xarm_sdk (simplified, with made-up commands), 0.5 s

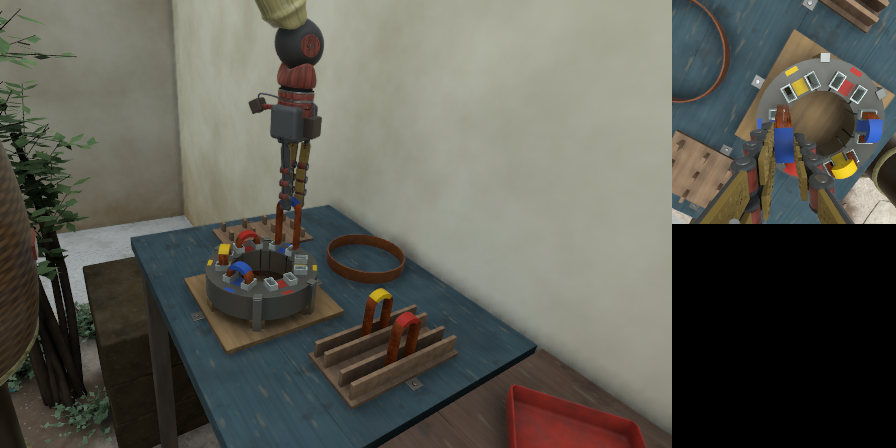R 616 -34 206, -1 -1 -100, -83 -55 1, 17. Base. Camera 245 -685 509, 55 72 -42, 82 -56 10
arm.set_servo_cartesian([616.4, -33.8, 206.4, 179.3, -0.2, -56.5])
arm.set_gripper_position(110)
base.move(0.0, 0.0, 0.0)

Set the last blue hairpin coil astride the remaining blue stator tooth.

arm.set_servo_cartesian([618.4, -14.2, 205.1, 179.3, 0.1, -59.9])
arm.set_gripper_position(52)
base.move(0.1, 0.0, 0.0)
